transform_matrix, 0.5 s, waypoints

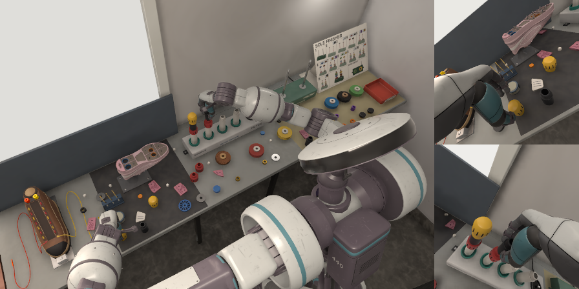R 789 -12 235, 1 0 -100, 100 0 1, 23, tips 20 35 153, 34 77 154, 9 79 154. L 524 582 92, 1 0 -100, -100 4 -1, 53, tips 21 -21 153, 34 -95 155, 9 -95 154. Base. Camera -110 476 1403, 50 -30 -81, -51 -86 1
right matrix: -0.003 1.000 0.007 0.789 1.000 0.003 -0.003 -0.012 -0.003 0.007 -1.000 0.235; gripper: 0.023; thumb: 0.020 0.035 0.153; index: 0.034 0.077 0.154; middle: 0.009 0.079 0.154
left matrix: -0.037 -0.999 0.006 0.524 -0.999 0.037 -0.001 0.582 0.001 -0.006 -1.000 0.092; gripper: 0.053; thumb: 0.021 -0.021 0.153; index: 0.034 -0.095 0.155; middle: 0.009 -0.095 0.154
base: 0.000 0.000 0.000

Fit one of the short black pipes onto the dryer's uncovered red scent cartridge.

right matrix: -0.003 1.000 0.015 0.787 0.999 0.002 0.041 -0.012 0.041 0.015 -0.999 0.226; gripper: 0.008; thumb: 0.024 0.056 0.147; index: 0.031 0.063 0.150; middle: 0.008 0.071 0.150
left matrix: -0.037 -0.999 0.006 0.524 -0.999 0.037 -0.001 0.582 0.001 -0.007 -1.000 0.092; thumb: 0.022 -0.021 0.153
